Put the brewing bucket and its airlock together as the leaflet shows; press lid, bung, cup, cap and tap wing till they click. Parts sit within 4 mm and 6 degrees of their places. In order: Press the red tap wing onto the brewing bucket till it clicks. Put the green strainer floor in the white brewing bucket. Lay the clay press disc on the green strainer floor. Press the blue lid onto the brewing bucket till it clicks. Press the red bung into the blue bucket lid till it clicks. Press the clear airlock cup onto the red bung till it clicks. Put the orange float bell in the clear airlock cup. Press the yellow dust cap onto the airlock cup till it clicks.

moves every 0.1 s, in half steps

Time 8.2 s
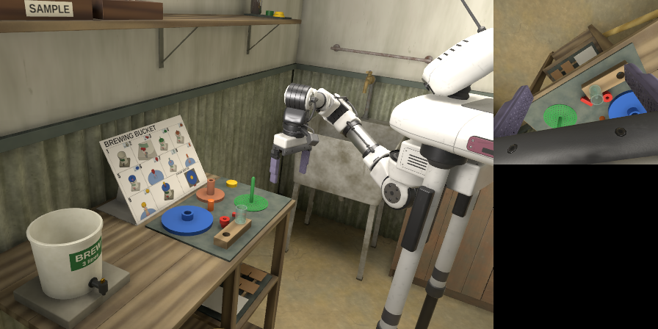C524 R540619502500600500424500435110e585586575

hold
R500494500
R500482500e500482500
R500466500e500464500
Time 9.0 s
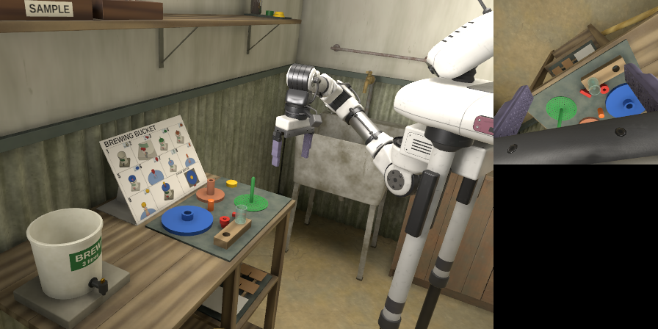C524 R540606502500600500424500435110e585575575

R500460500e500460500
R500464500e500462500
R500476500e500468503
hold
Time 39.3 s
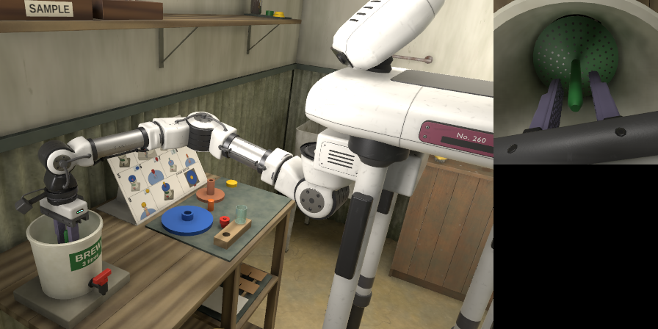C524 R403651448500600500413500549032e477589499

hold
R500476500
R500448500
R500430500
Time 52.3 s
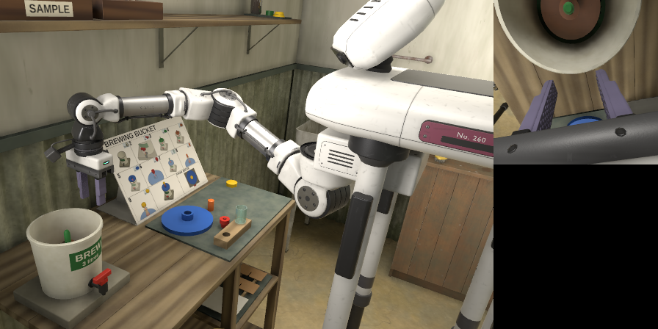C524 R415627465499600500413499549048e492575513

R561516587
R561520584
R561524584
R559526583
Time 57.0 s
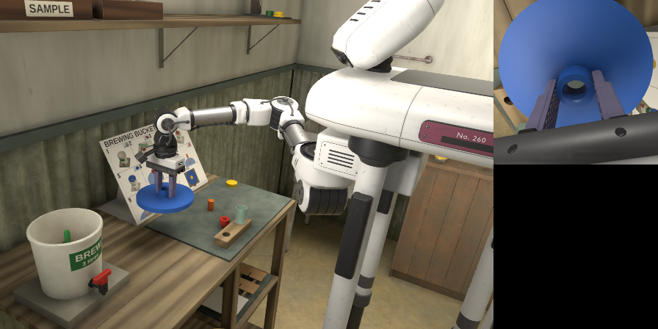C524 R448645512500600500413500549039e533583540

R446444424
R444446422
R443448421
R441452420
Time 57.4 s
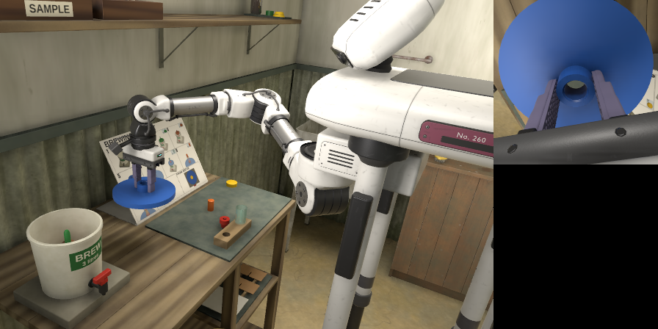C524 R436633495500600500413500549039e518577533

R442454418
R441456417
R441460417
R439464416
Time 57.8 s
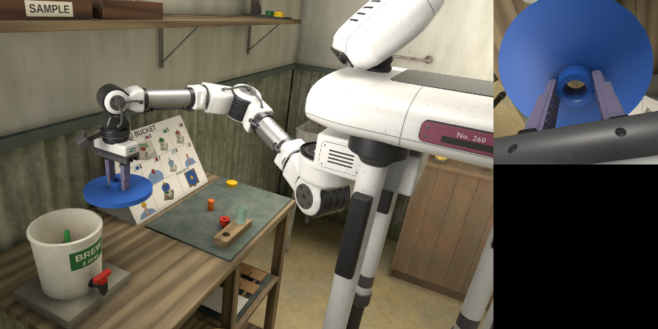C524 R424623477500600500413500549039e502573521

R438468415
R439472413
R437484412
R439498416
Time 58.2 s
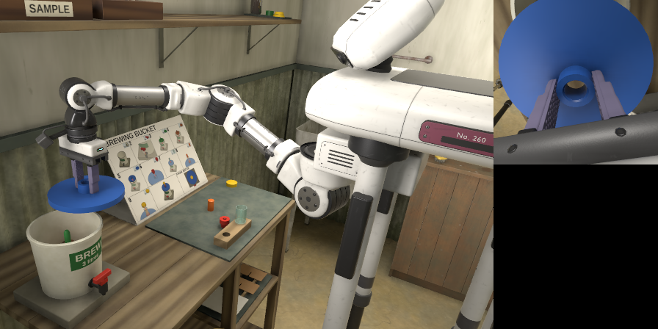C524 R410618458500600500413500549039e487572504

R451524433
R466546453
R483552476
R495542493
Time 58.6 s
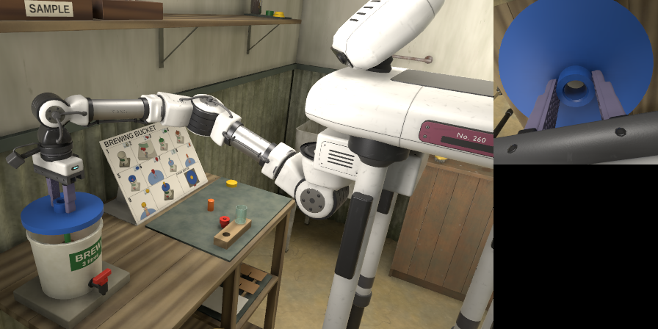C524 R402625447500600500413500549039e478577495

R500524500
R502508501
hold
hold
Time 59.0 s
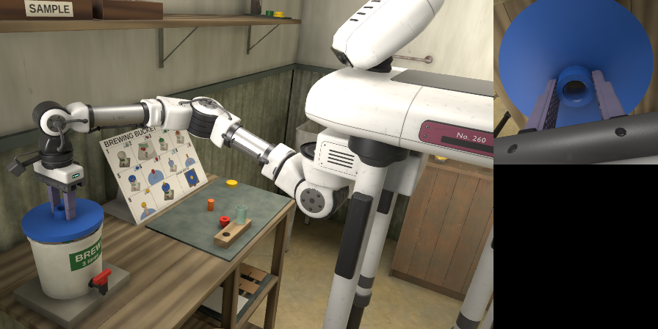C524 R402628447500600500413500549039e478578496

R500512503
R500526503
R500534503
R500536500
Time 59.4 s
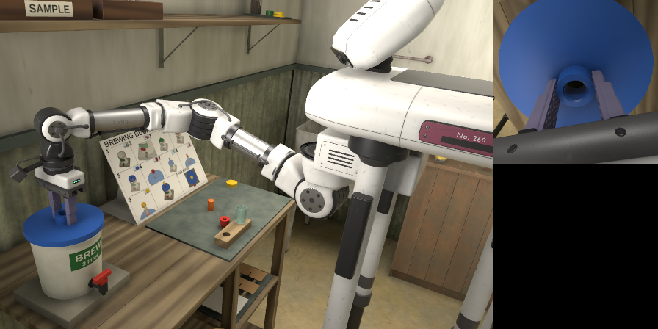C524 R402632448500600500413500549039e478580497

R500536500
R499540502
R499542502
R499542502
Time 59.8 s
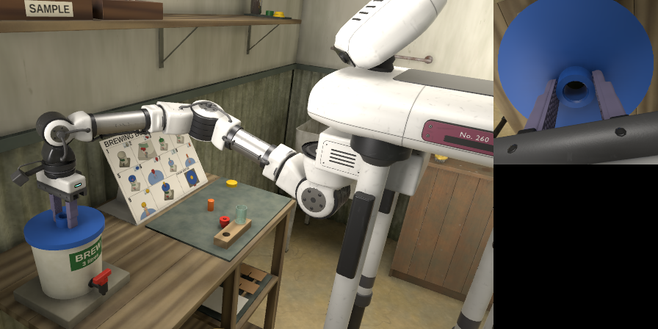C524 R403634448499600500413499549040e478581497

hold
hold
R499528502
R500514500
R500504500
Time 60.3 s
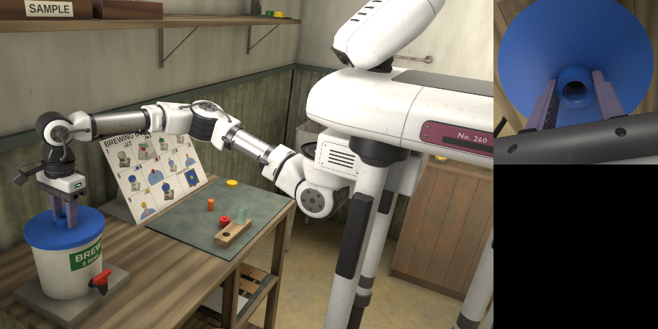C524 R403634448499600500413499549039e478581497

R500494500
hold
R500492500
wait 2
R500494500501500498519
hold
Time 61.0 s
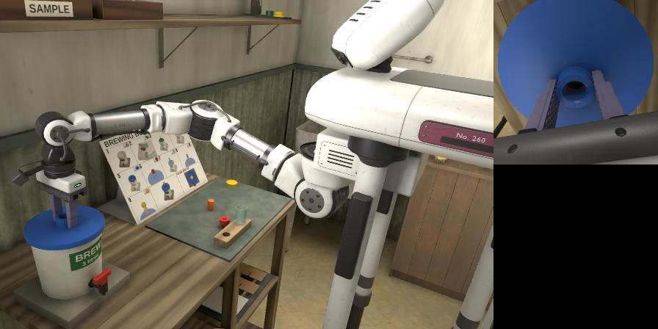C524 R403634448499600500413500549039e478580497

hold
R500494500
hold
hold
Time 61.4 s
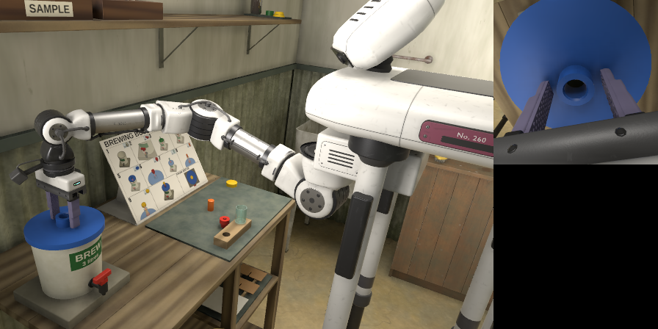C524 R403633448500600500413500549058e478580497

hold
hold
R500476500
R502452501
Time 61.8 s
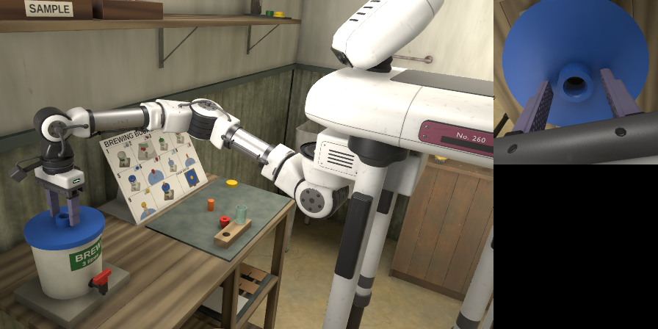C524 R403632448500600500413500549058e478579496

R511442509500492500500
R522448520500484500500
R548468543500476500500
R569486560500468500500
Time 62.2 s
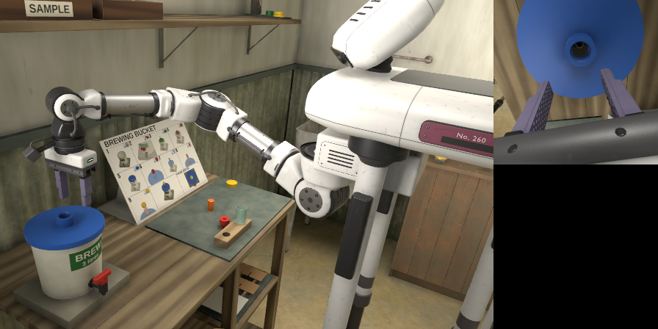C524 R408621452500600500408500539058e483574501

R582500573500464500500
R584510574498464499500
R582518573498464499500
R584522572500462500500
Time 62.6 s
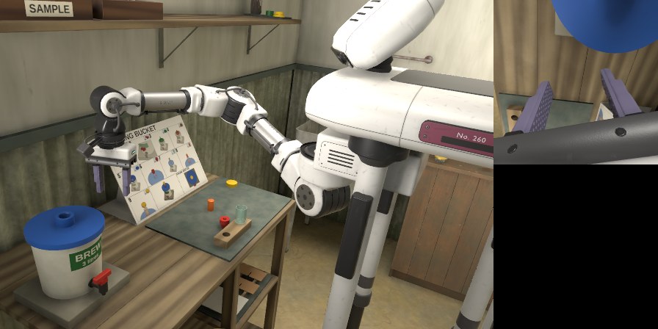C524 R427623470499600500401499510058e499575519

R584524572501462498500
R584526572500464497500
R581528572498464499500
R581530572500464500500
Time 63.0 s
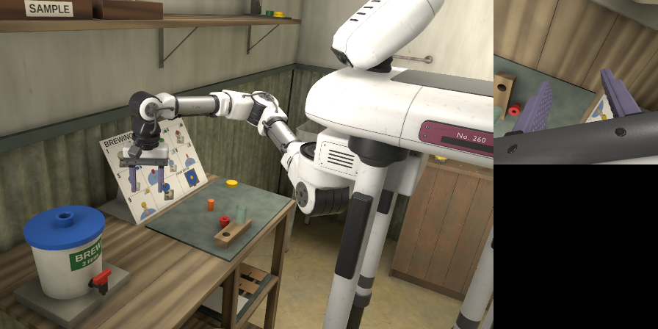C524 R445629485499600500402499483058e518580533

R580532569501464498500
R580534569501462498500
R578536570500462500500
R578536570500464500500
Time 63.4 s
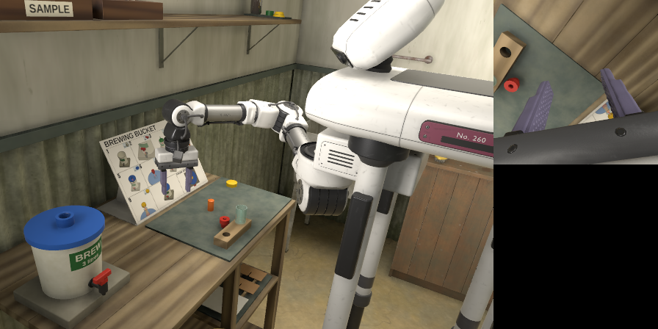C524 R460636499499600500409499459058e539588542

R579538568498464499500
R579540568501464498500
R576544568501464498500
R574546567500464500500
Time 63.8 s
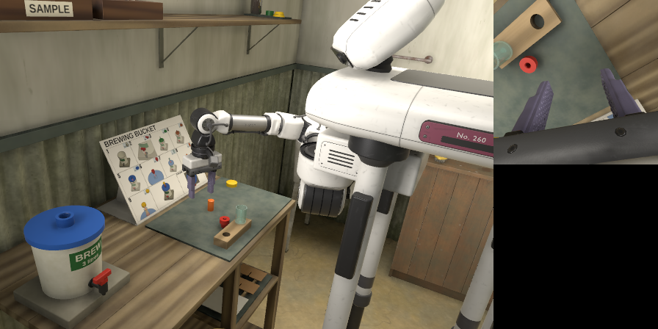C524 R479646515500600500425500434058e561597545

R574550564500464500500
R571554562500464500500
R563560555501464498500
R552564547501468498500
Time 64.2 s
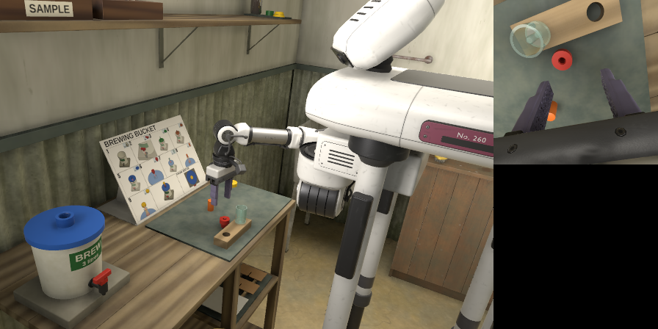C524 R492656527500600500442500418058e580607542

R530558526500478500500
R510544510500490500500
R502524501
hold
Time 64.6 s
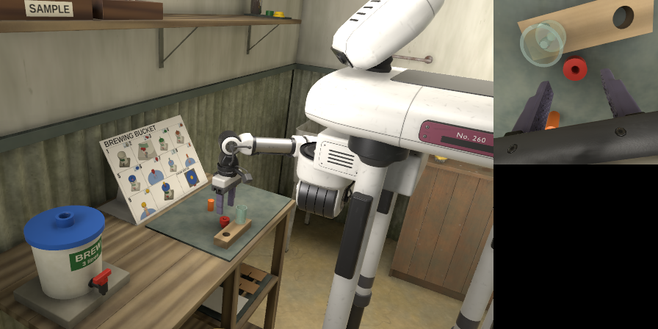C524 R496666530500600500451500413058e585612540

R500500500
hold
R500502500
R500516500
R500534500
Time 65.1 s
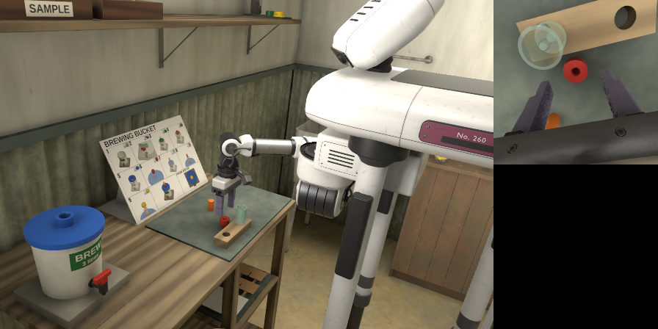C524 R496668530500600500451500413058e585612540

R500542500
R502544501
R500534500
R499522502502498501460
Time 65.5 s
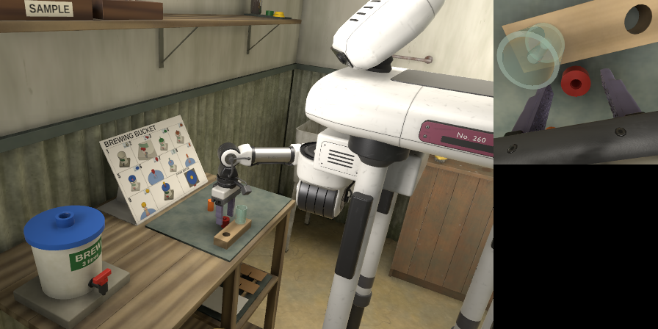C524 R496676530500600500451500413058e586616540

R500510500502498501460
R500504500500500500460
R500502500500500500460
R500500500500500500466
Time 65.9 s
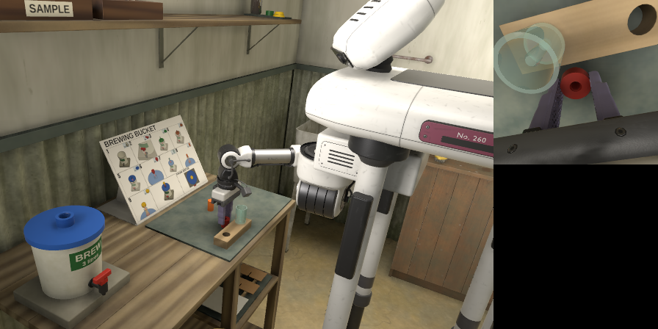C524 R496677531500600500452500412032e586617539

hold
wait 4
R500478500
R498454499500502500500
R489438491500510500500
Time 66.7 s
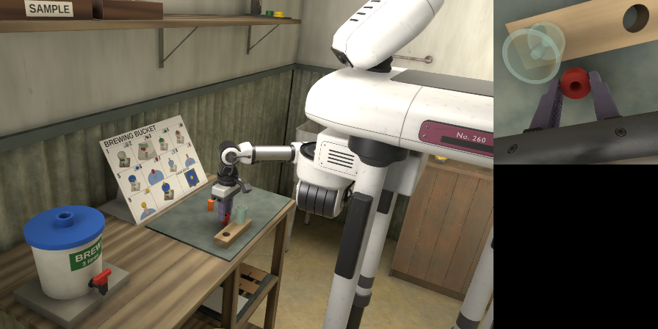C524 R496672530500600500451500413032e586614540

R478430480500518500500
R460428463498526499500
R445430451498532499500
R435436443500534500500
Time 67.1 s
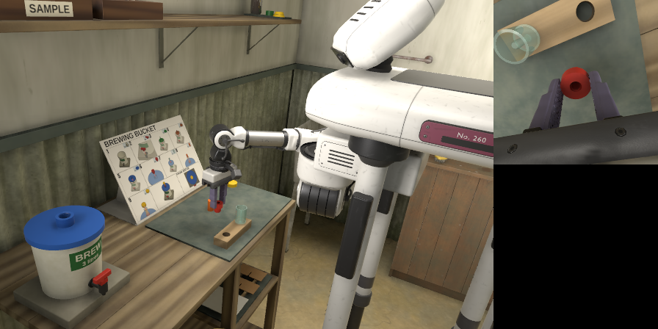C524 R490659525500600500439500421032e575606543

R432442441500534500500
R431446440500534500500
R429448438500534500500
R429450438500534500500
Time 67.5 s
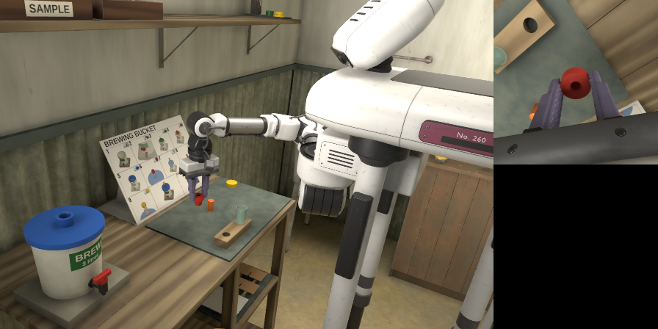C524 R473645510500600501419500442032e555596545

R429450438500536500500
R427452437499536502500
R426454436499534502500
R427456434500534500500
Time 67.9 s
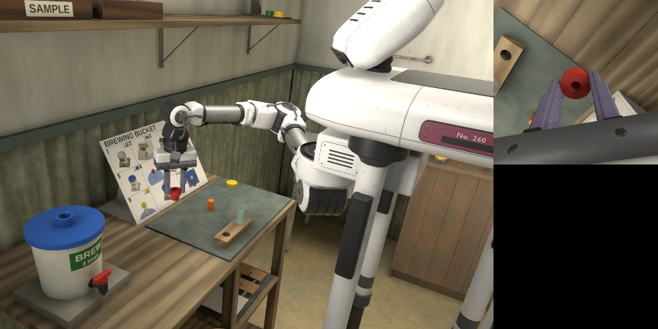C524 R457634496500600500406500465032e535587541

R427456434500534500500
R424458435500534500500
R424460435500534500500
R424462435499534502500
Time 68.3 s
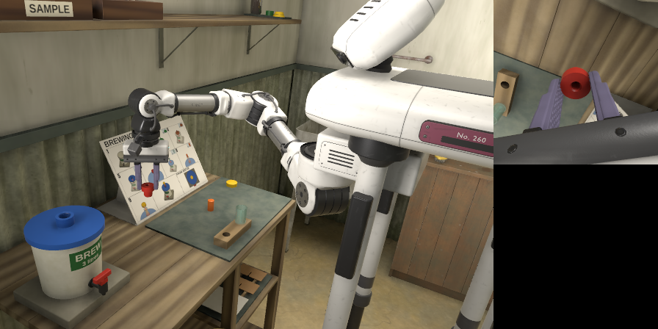C524 R441625482501600500401501490032e515579532

R423462433499534502500
R423466433502534501500
R424468432502534501500
R424470432502534501500
